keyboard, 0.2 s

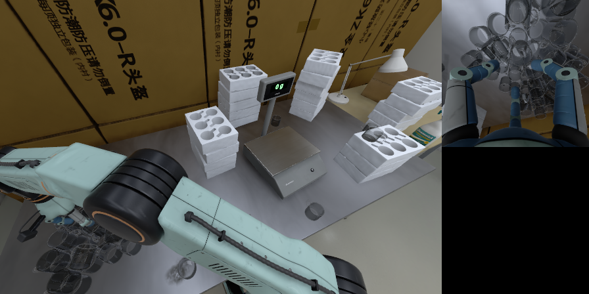R -437 530 197, 1 100 0, -81 1 58, 62, tips 0 -39 146, 34 19 146, -34 20 146. Base. Head -22 47. Camera 1505, 0 73 68, 100 0 0

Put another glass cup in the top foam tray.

B 0 9 0.0
